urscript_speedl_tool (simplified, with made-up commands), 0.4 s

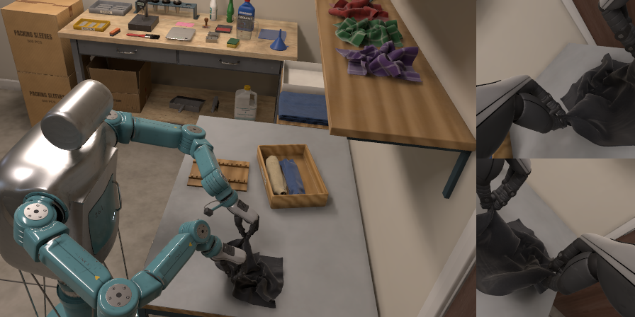R 54 1058 836, 8 100 0, 100 -8 -2, 0, tips 15 34 125, 23 49 125, 3 49 126. L 95 1058 999, 9 100 -2, -97 9 23, 0, tips 14 -37 125, 20 -52 126, 4 -48 126. Base. Camera 1960, 4 59 80, 100 -6 0

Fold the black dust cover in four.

right: speedl(in_tool([0.017, 0.031, -0.127, -0.22, -0.01, 0.07]), a=5)
right: rq_move(255)
right: set_thumb([0.000, 0.000, 0.000])
right: set_index([0.000, 0.000, 0.000])
right: set_middle([0.000, 0.000, 0.000])
left: speedl(in_tool([-0.051, -0.003, -0.131, 0.22, 0.00, -0.07]), a=5)
left: rq_move(255)
left: set_thumb([0.000, 0.000, 0.000])
left: set_index([0.000, 0.000, 0.000])
left: set_middle([0.000, 0.000, 0.000])
set_base([0.000, 0.000, 0.000])
